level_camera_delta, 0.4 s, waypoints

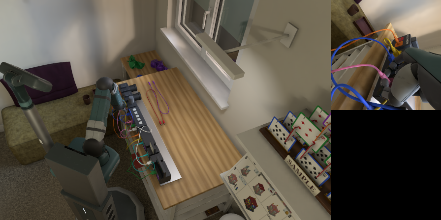R -251 1525 1342, 34 93 14, -29 -4 95, 0, tips 17 35 106, 19 54 109, 7 46 63. Base. Camera 2351, 3 75 66, 100 -4 0

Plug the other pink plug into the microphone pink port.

R504498502508500499500t504522486i505479484m500500500 B500500500
